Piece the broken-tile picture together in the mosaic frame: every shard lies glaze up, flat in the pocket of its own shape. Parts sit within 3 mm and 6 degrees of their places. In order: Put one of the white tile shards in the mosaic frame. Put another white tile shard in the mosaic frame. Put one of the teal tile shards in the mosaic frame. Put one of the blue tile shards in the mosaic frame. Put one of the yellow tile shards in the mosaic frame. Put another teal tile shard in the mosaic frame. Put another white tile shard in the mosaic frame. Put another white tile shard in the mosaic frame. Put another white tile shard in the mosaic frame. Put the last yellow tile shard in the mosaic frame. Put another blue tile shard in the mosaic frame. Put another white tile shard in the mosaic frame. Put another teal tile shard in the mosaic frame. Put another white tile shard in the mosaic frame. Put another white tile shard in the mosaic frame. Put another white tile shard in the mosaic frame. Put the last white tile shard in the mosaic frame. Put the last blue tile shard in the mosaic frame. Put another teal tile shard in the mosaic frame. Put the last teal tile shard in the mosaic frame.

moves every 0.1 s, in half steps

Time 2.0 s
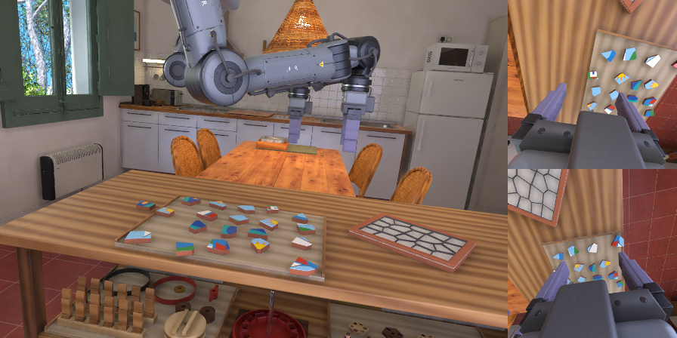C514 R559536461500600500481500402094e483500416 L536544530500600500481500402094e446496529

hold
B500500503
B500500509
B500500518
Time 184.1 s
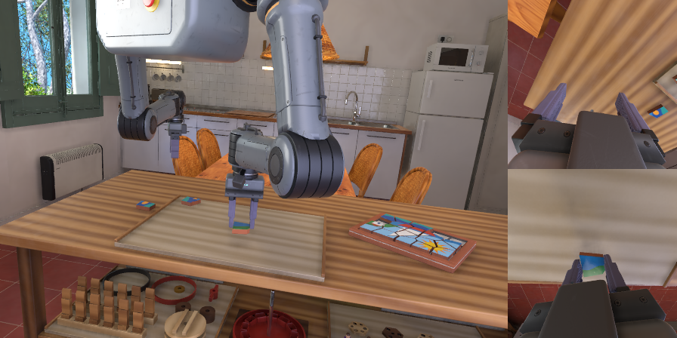C514 R502592466499600499600501500042e519531379 L426577600500600500525500403094e418536511

R603500547501518497500
R600500544500518500500
R601500547502518499500
R601500547501518497500
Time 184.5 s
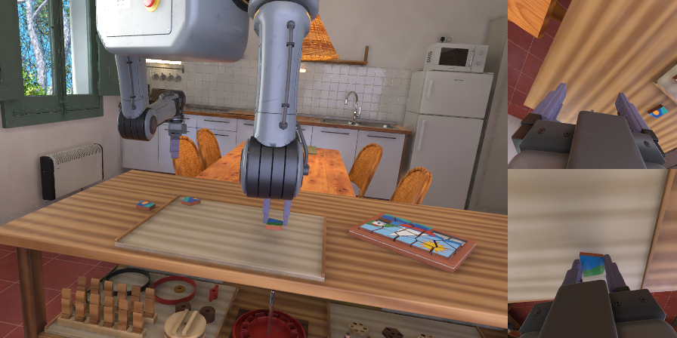C514 R524592476499600500599501486042e508534388 L426577600500600500525500403094e418536511

R603498547499518498500
R603498547500518500500
R599500546500518500500
R599500546499518498500
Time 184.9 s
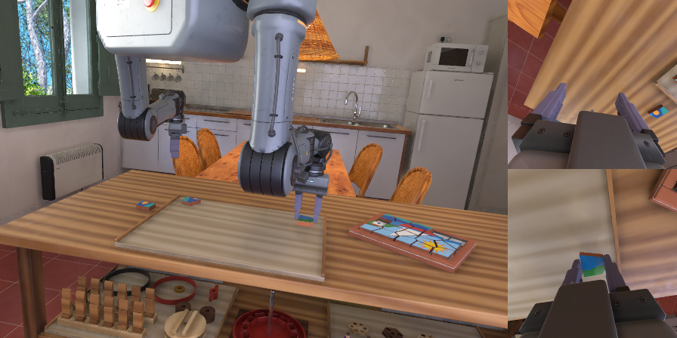C514 R547592486499600500596501473042e510538405 L427577600500600500525500403094e418536511

R602498545501518497500
R602498545502518499500
R601500545500516500500
R601500545499516498500
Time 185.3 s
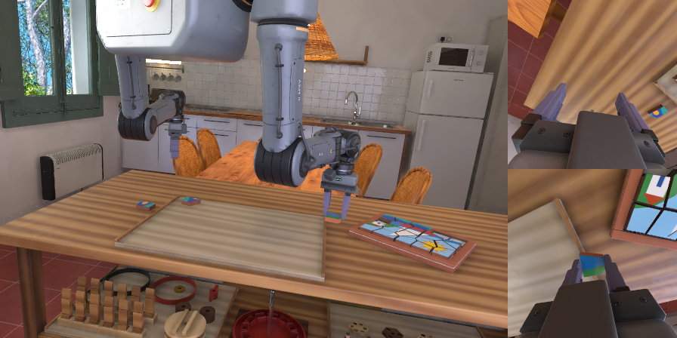C514 R566592495499600500592501461042e518537423 L427577600500600500525500403094e418536511

R602498543499518498500
R600500544500518500500
R601502545502518499500
R600504544501518497500
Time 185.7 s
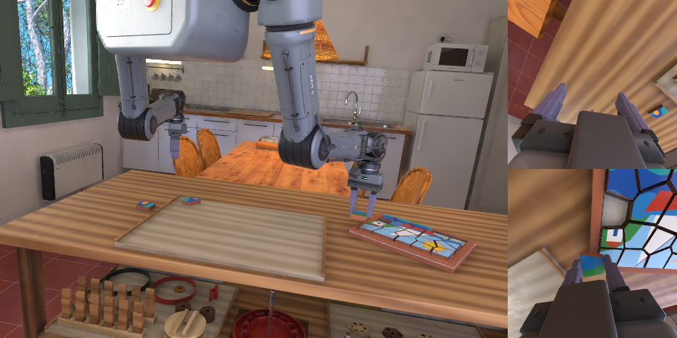C514 R589593505499600500586501449042e531530441 L427577600500600500525500403094e418536511

R591506538499518498500
R578508532499518498500
R556508524501514497500
R535508514502510499500e531460536
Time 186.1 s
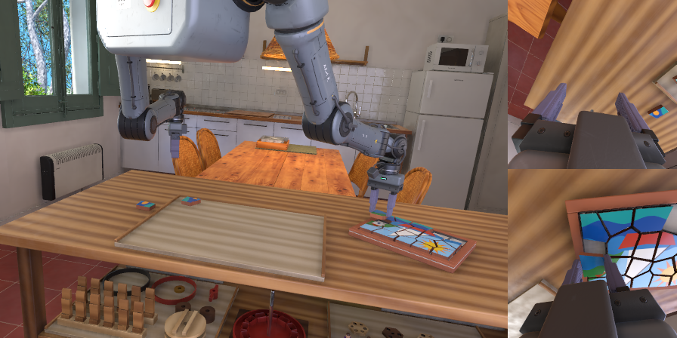C514 R608594514500600500578500437042e545519454 L427577600500600500525500403094e418536511

R517506504500506500500e517476521
hold
hold
R500500500
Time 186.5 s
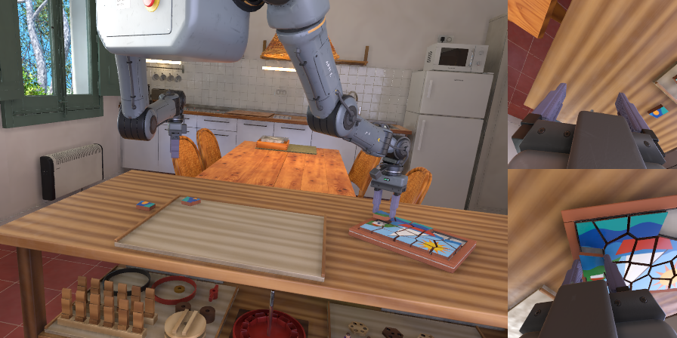C514 R610595515500600500576500435042e547516457 L427577600500600500525500403094e418536511

hold
hold
R500508500
R501516502
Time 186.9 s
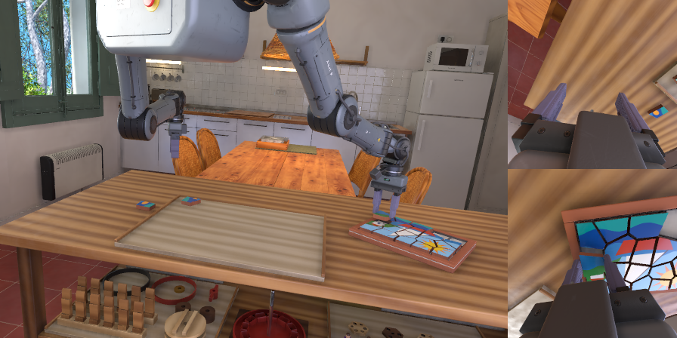C514 R611596515500600500576500435042e547515457 L427577600500600500525500403094e418536511

R501518502
R501514502
R500510500
R500506500500500500510
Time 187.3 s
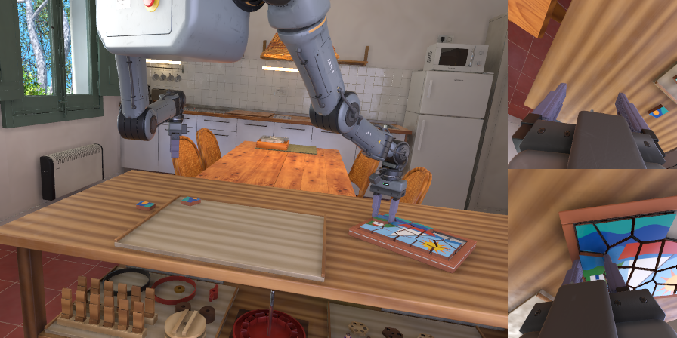C514 R611599515500600500576500435042e548513459 L427577600500600500525500403094e418536511

R502502499500500500506
R502500499
hold
hold
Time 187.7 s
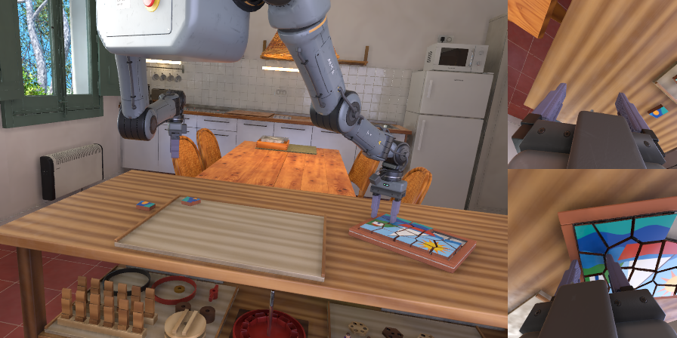C514 R611599515500600500576500435048e548513459 L427577600500600500525500403094e418536511

hold
R500498500
R500490500
R498482501500498500514
R487478499500494500500
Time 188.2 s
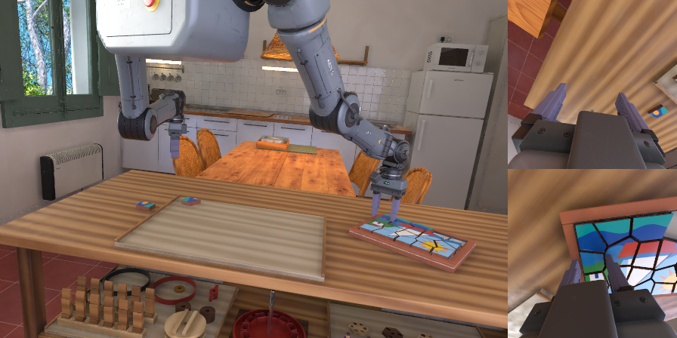C514 R611597515500600500577500436048e548514458 L427577600500600500525500403094e418536511

R475476497500488500500
R452482492500478500500
R430486490500472500500
R409492485500470500500
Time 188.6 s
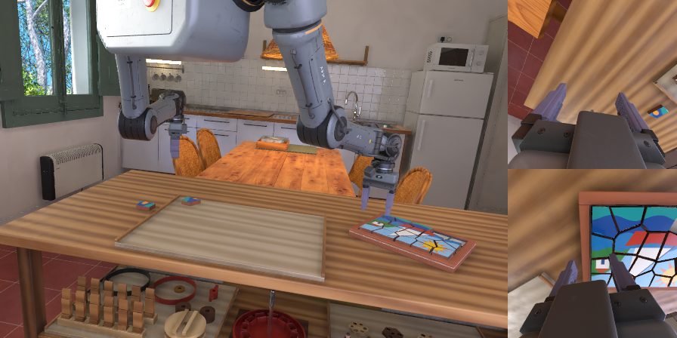C514 R603593514500600500584500446062e539524450 L427577600500600500525500403094e418536511

R396494484500468500500
R391498483498468501500
R391502483499470503500
R391502483501470502500
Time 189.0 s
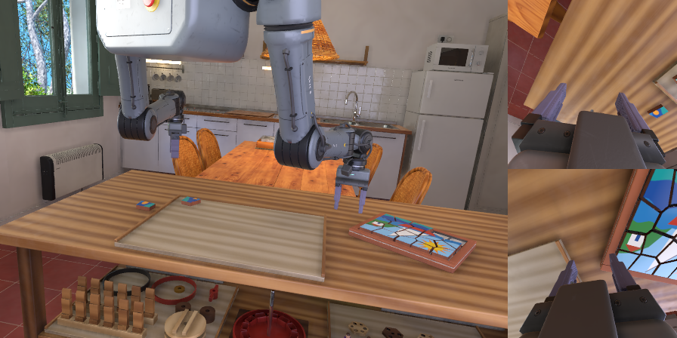C514 R578592510500600500595500470062e526533437 L427577600500600500525500403094e418536511

R391500483500470500500
R392502481500468500500
R395502482501468502500
R393500483499470503500
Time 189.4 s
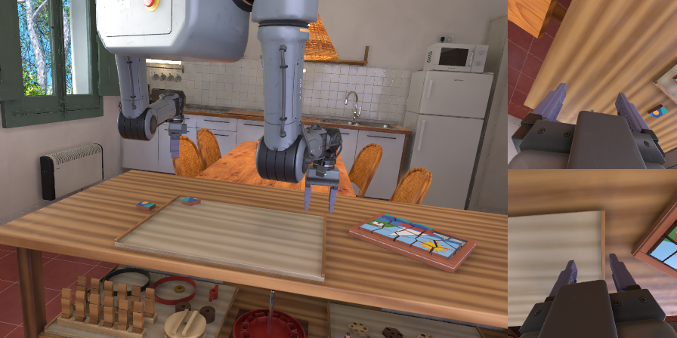C514 R554592506500600500600500493062e516537424 L427577600500600500525500403094e418536511

R392500485498470501500
R394502485500470500500
R393500483501470502500
R393500483501470502500
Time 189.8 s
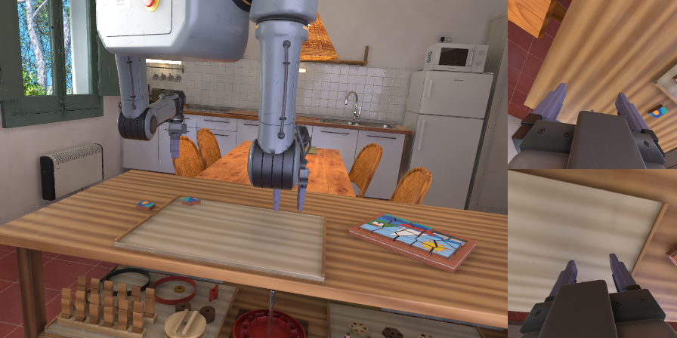C514 R529592502500600500599500517062e512538413 L427577600500600500525500403094e418536511

R396500486500470500500
R405500487500470500500
R419500488500470500500
R441500490501474502500
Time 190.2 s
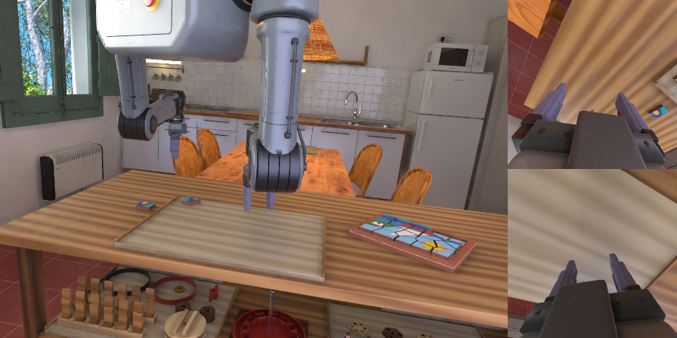C514 R508592499501600500592499539062e512538408 L427577600500600500525500403094e418536511

R461500493499480503500
R480500497
R496500500500498500500
hold
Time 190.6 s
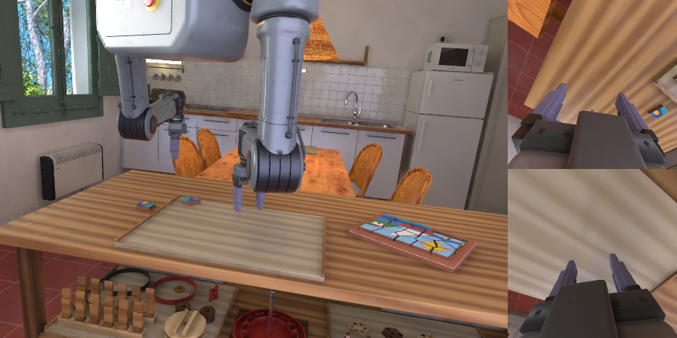C514 R503592498500600500588500547062e512538408 L426577600500600500525500403094e418536511

hold
hold
B501501506
B503502517
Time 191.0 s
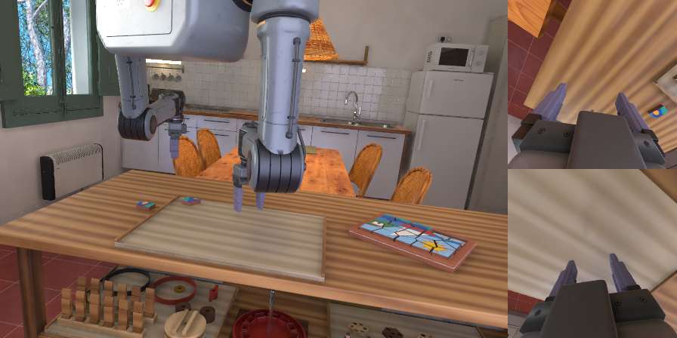C514 R503592498500600500588500548062e512538408 L426577600500600500526500403094e417536511

R499500503 B506504530
B508506542
B509507552
B510508560
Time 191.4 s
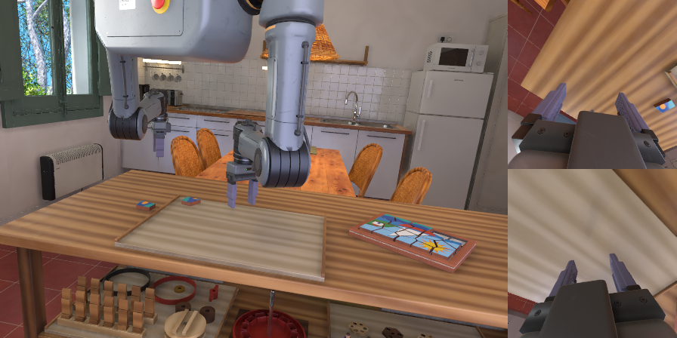C514 R498592506500600500583500556062e516538419 L411577600500600500535500407094e410536510

B511510566
B512511571
B513511575
B513510576
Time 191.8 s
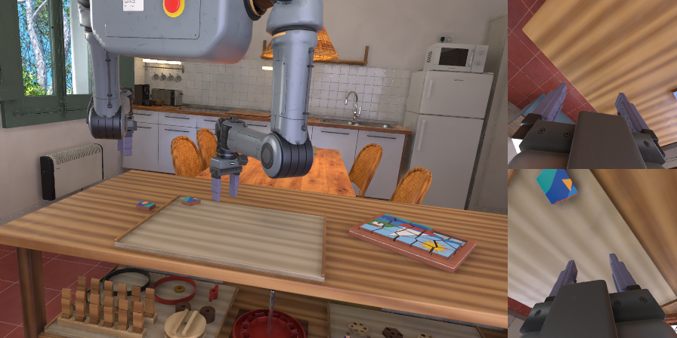C514 R482592522500600500567500574062e520538440 L375577592500600500557500418094e397536505

B513510574
B512510570
B511509565
B510508559
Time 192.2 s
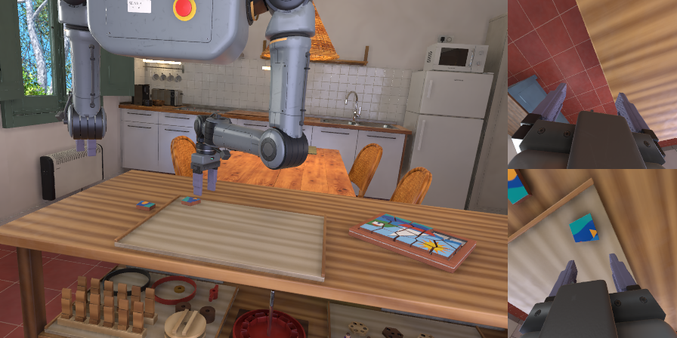C514 R464592532500600500549500587062e520538461 L345577578500600500573500432094e385536498

B509507550
B507505539
B505504528
B502502516
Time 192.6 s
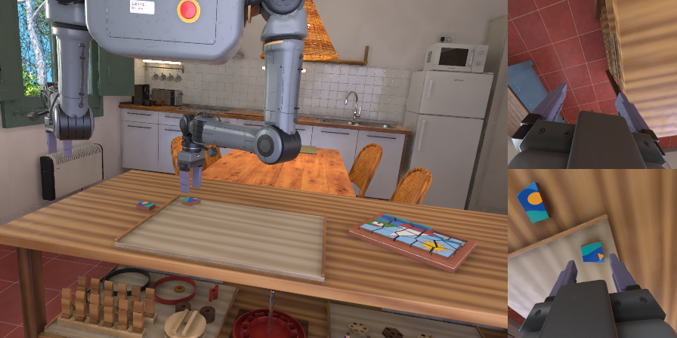C514 R454592536500600500538500592062e518538473 L330577567500600500581500441094e380536492

hold
hold
hold
hold
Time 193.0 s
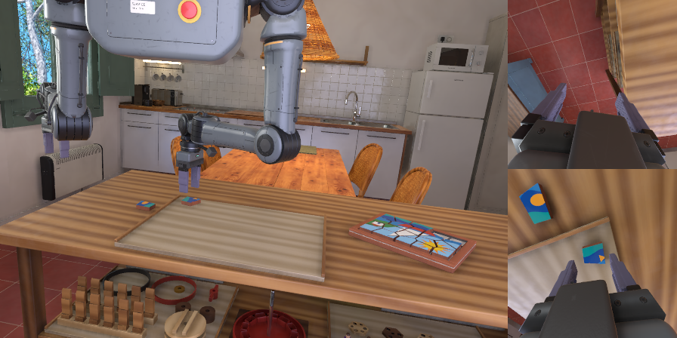C514 R453592537500600500537500593062e518538473 L329577565500600500582500443094e379536492

hold
hold
R501518502
R501536502
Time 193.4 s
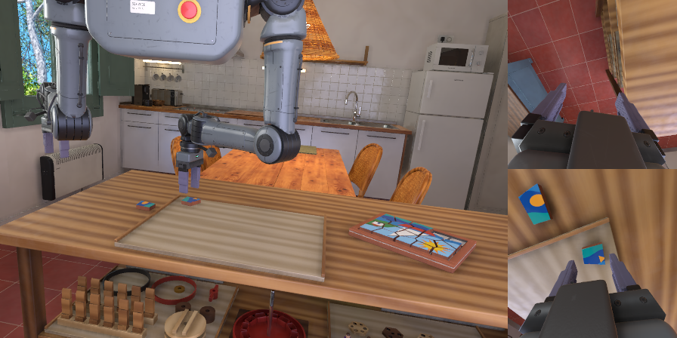C514 R453594537500600500537500593062e517538473 L328577565500600500582500443094e379536492

R500542500
R500536500
R500522500
R500510500
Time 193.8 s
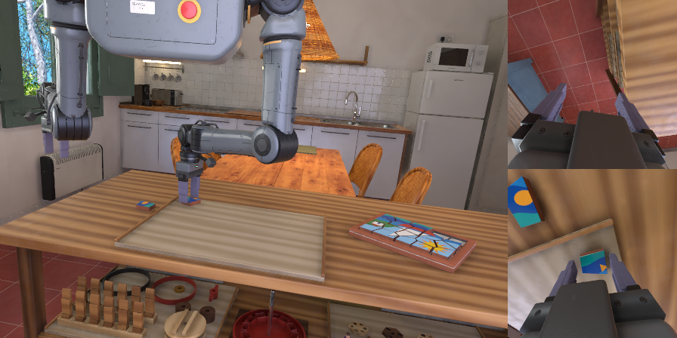C514 R453601537500600500537500593062e516538473 L328577565500600500582500443094e379536492

R500504500
R500502500500498500500
R500500500500498500482
hold
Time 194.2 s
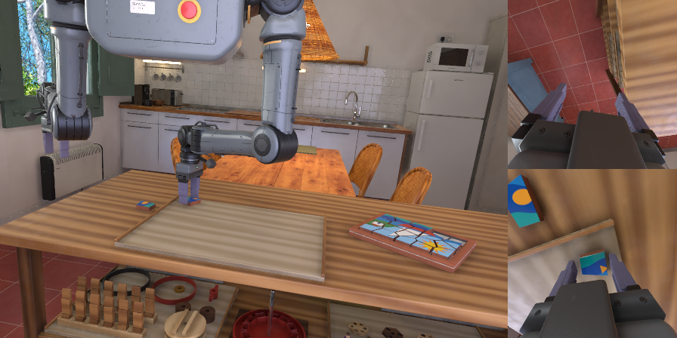C514 R453602537500600500536500593062e516538473 L328577565500600500582500443094e379536492

hold
hold
hold
hold
R500498500500500500496
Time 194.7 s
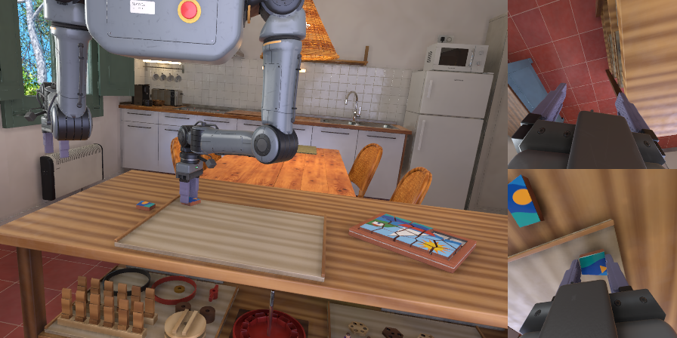C514 R453602537500600500536500593047e516538473 L328577565500600500582500443094e379536492

R500488500
R503476501500502500500
R510470505500506500500
R522468507500512500500
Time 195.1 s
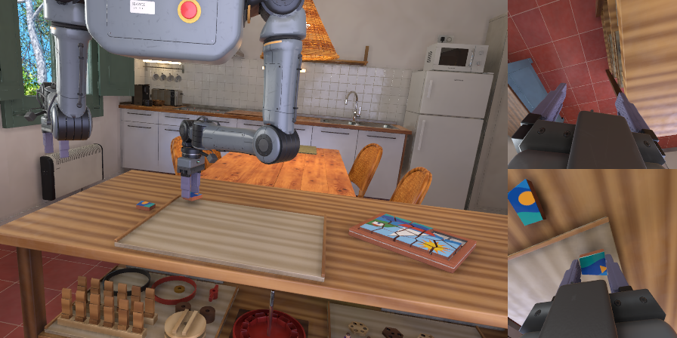C514 R455596537500600500539500592047e517538473 L328577565500600500582500443094e379536492

R540472510500518500500
R559480516500524500500
R577488518500526500500
R588492518500526500500
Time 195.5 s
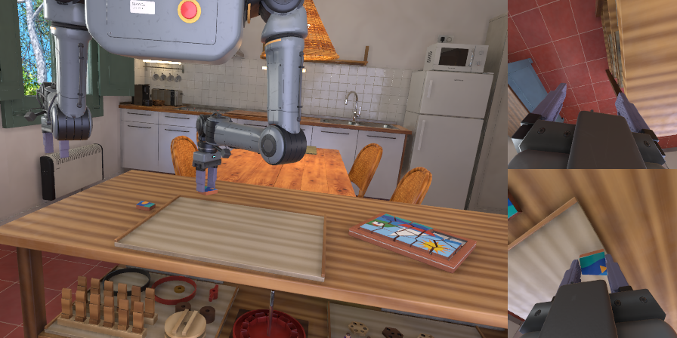C514 R469592541499600500555500584047e521537468 L328577565500600500582500443094e379536492

R592496517499528498500
R592500517499528498500
R594500516500526500500
R592500512500526500500
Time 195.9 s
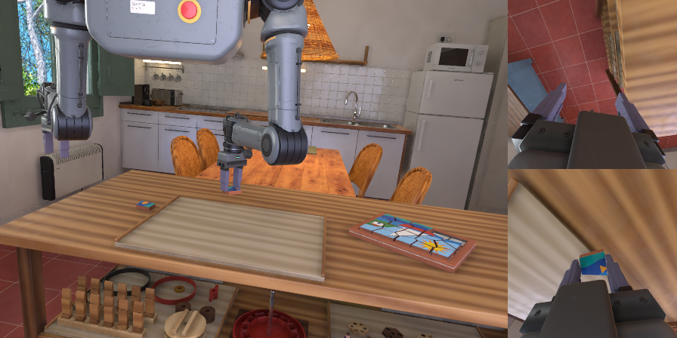C514 R487592544499600500569501572047e521536461 L328577565500600500582500443094e379536492

R591500508501526497500
R592500506501526497500
R593500503500526500500
R591500502500526500500
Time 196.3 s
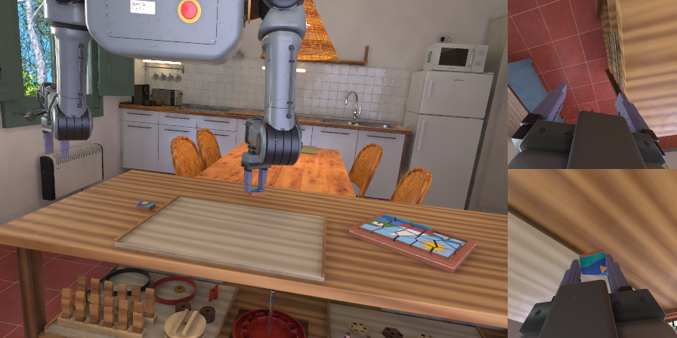C514 R510592546499600500584501554047e517535456 L328577565500600500582500443094e379536492

R590500500499526498500
R593500497499528498500
R592500495500528500500
R591500491500526500500
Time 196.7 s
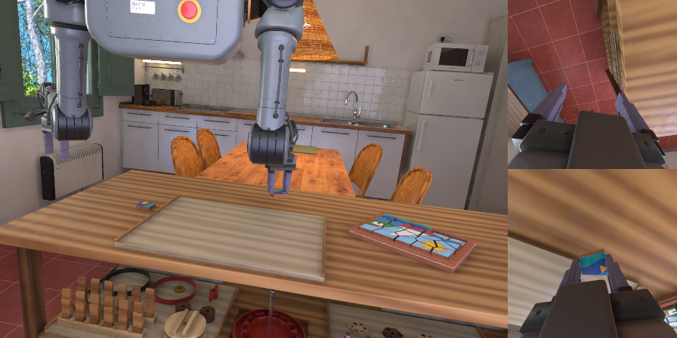C514 R528592545499600500593501538047e511536457 L328577565500600500582500443094e379536492

R590500489499526498500
R591500487499526498500
R592500484500526500500
R592500482500526500500
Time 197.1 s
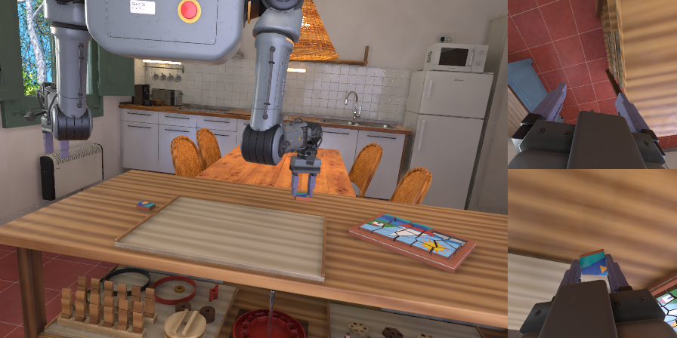C514 R551592542499600500599501516047e508537462 L328577565500600500582500443094e379536492

R593498480501526497500
R594498477499526498500
R593500474499526498500
R590500472499526498500
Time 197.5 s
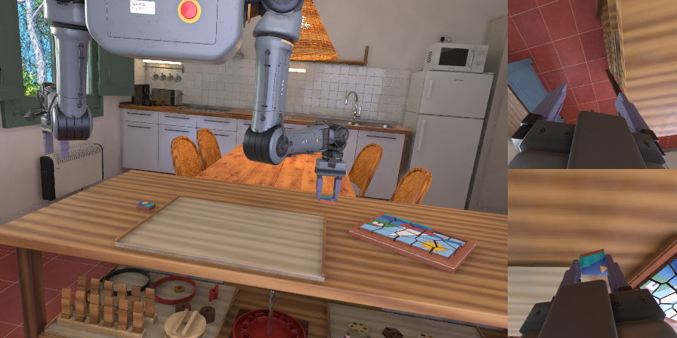C514 R572592536500600500600500496047e511538469 L328577565500600500582500443094e379536492

R591500468500526500500
R592498467500528500500
R594498465499528498500
R592500461499526498500
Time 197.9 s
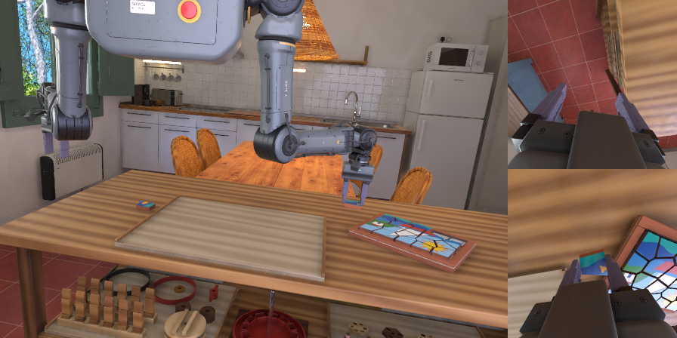C514 R592592529500600500597500475047e518538477 L328577565500600500582500443094e379536492

R591500457499526498500
R591500457500526500500
R592498455500526500500
R593498452499526498500
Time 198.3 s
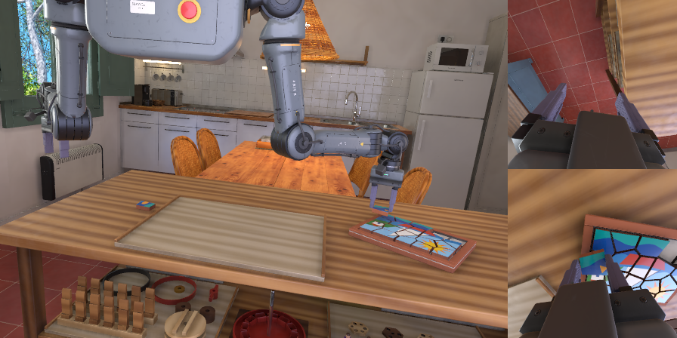C514 R613592519499600500590501456047e529536483 L328577565500600500582500443094e379536492

R592500448499526498500
R591502446500526500500
R590502445500526500500
R590504445499526498500
